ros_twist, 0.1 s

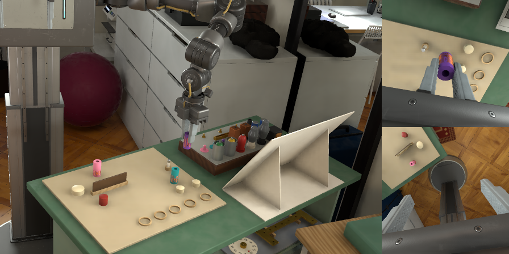R 383 -53 509, 0 0 -100, 0 -100 0, 110. L 426 432 156, 0 0 -100, 94 34 0, 23. Base. Camera 1734 -133 925, -82 36 -46, 34 93 12

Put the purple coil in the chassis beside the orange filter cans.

right_twist: {linear: {x: 0.000, y: 0.000, z: 0.000}, angular: {x: 0.00, y: 0.00, z: 0.00}}
right_gripper: {position: 0.110}
left_twist: {linear: {x: -0.119, y: 0.199, z: 0.006}, angular: {x: 0.00, y: 0.00, z: 0.00}}
left_gripper: {position: 0.001}
cmd_vel: {linear: {x: 0.000, y: 0.000}, angular: {z: 0.00}}
